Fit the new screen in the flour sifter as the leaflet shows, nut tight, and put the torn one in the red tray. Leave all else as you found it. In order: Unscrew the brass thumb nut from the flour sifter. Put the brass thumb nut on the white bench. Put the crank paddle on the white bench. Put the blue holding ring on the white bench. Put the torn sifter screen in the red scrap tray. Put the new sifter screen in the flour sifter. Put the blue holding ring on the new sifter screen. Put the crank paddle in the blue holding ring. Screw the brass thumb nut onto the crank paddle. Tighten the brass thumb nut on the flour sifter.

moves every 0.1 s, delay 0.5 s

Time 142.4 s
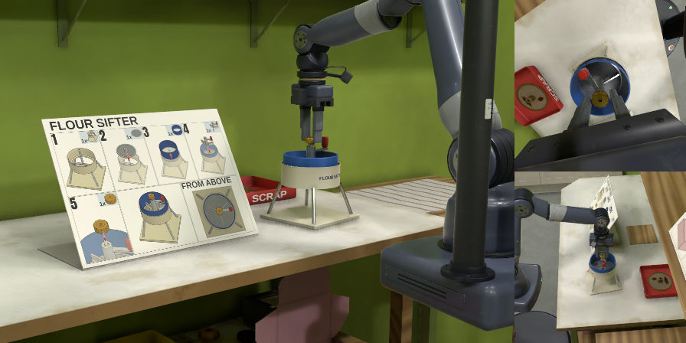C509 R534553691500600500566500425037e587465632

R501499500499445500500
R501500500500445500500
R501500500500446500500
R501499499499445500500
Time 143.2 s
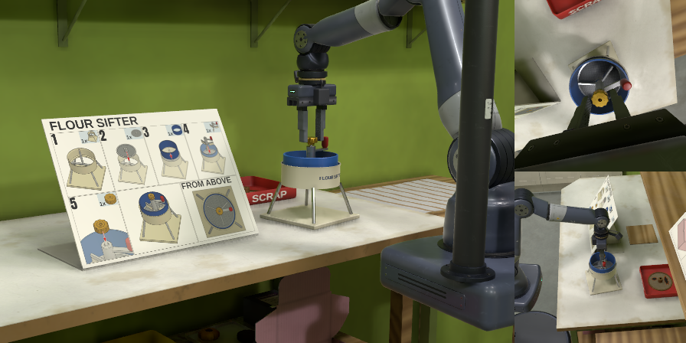C509 R534553691500600500576500565037e587465632

R501499499500445500500
R501499500500446500500
R501499500499445500500
R501500500499445500500
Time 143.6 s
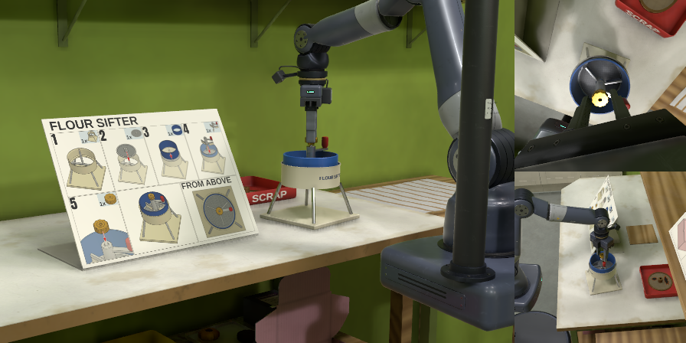C509 R534553692500600500503500600037e587465632

R501500500500445500500
R501499499500445500500
R501499499500444500500
R501499500500454500500
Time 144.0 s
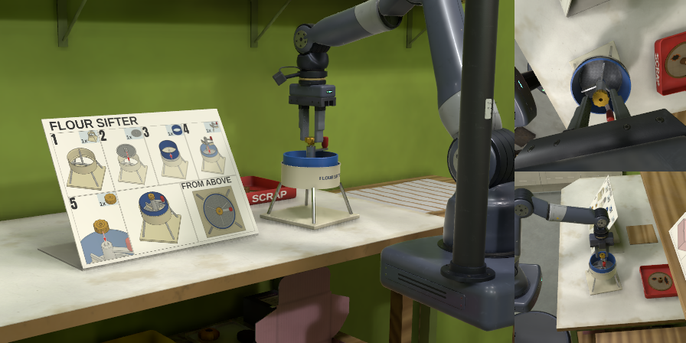C509 R534553691500600500429500571037e587465631

R501500500500475500500
hold
R501499500500499500500
R501499500500500500463
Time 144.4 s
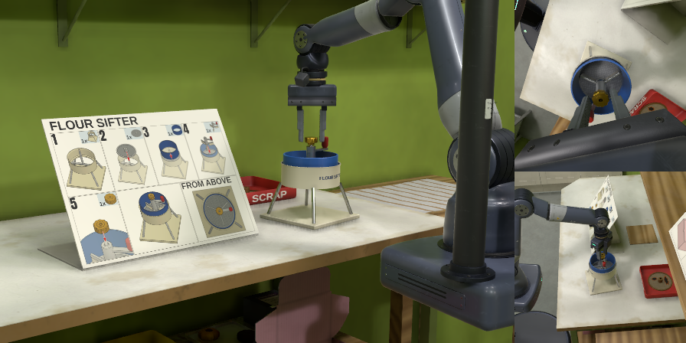C509 R534553691500600500401500485037e587465632

hold
hold
hold
R501500500500509500500
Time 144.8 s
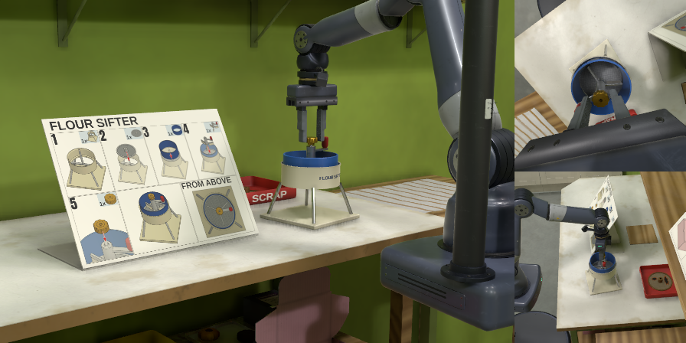C509 R534553691500600500411500454037e587465632

R501500500500530500500
R501500500500547500500
R501500500501553500500
R501500500501555500500
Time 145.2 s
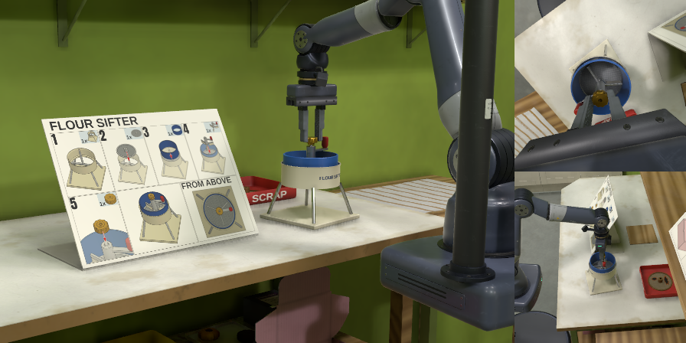C509 R534553691500600500411500454029e587465632

R501500500501556500500
R502500500501555501500
R502500500501554501500
R502500500501555500500
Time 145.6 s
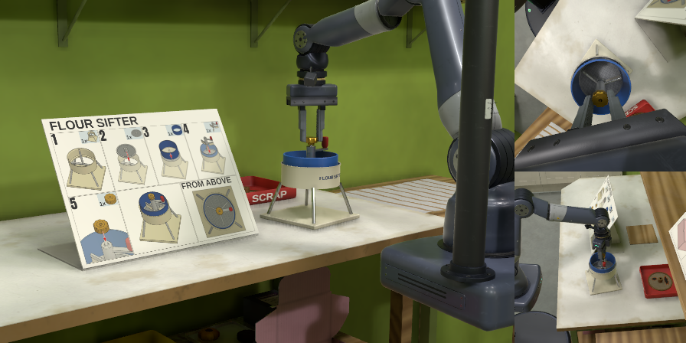C509 R534553691500600499400500502028e587465632

R502500500501556500500
R502500500501555500500
R502500500501554500500
R502500500501554500500
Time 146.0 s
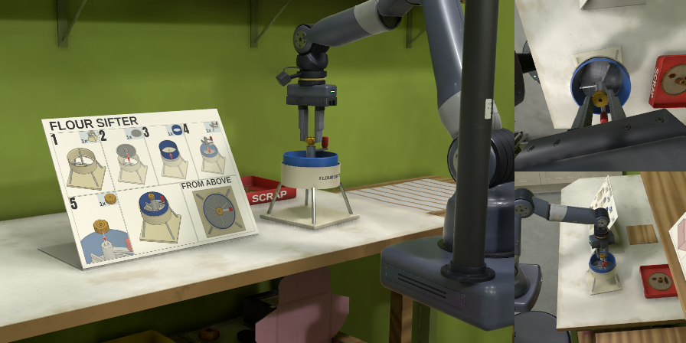C509 R534553691500600500427500568028e587465632

R502500499501555500500
R502499499501556500500
R502500499501556500500
R502500499501555500500
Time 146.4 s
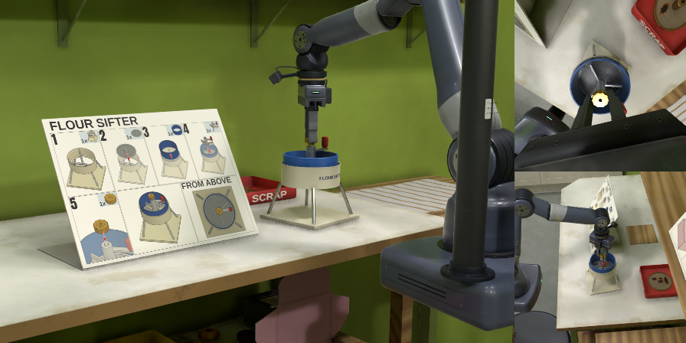C509 R534553691500600499501501600028e587465632

R502500499501554500500
R502500499501556499500
R502500499501556499500
R501499499501555500500
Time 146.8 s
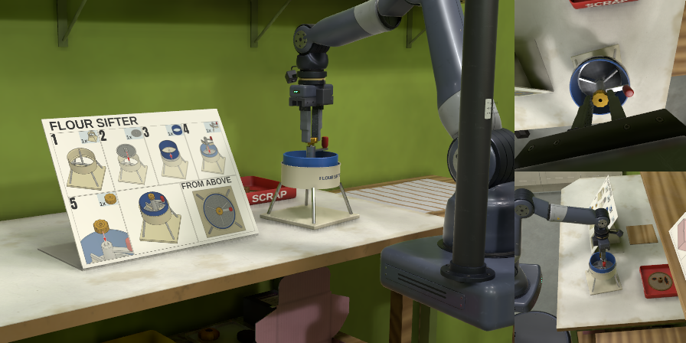C509 R534553692500600499574501568028e587465632

R501500499501556500500
R501500499501554500500
R501500499500554500500
R501500499500555500500
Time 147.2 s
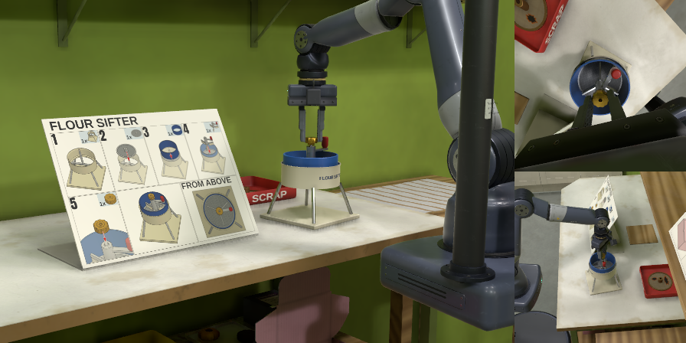C509 R534553692500600499600500491028e587465632

R501500499501555500500
R501499499501556500500
R501500500501555500500
R501500500501546500500
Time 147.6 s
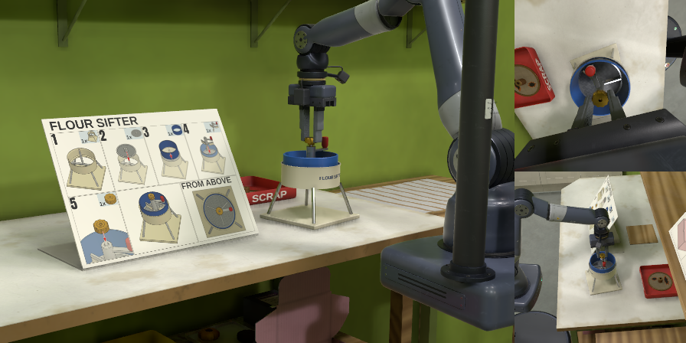C509 R534553692500600500561500421028e587465632

R501499500501525500500
hold
hold
R501499500501500500510
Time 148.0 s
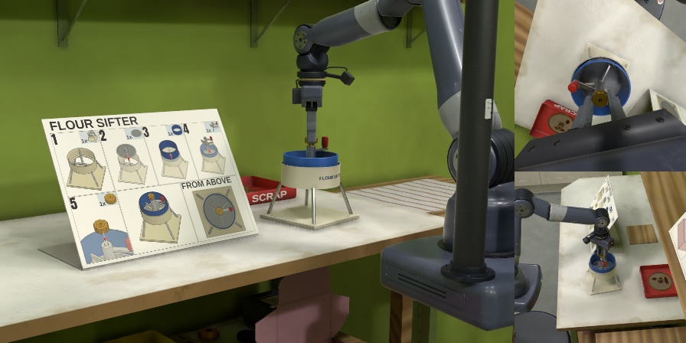C509 R534553691500600499482499402028e587465632

R501499500501500500509
hold
hold
R501500499500498500500
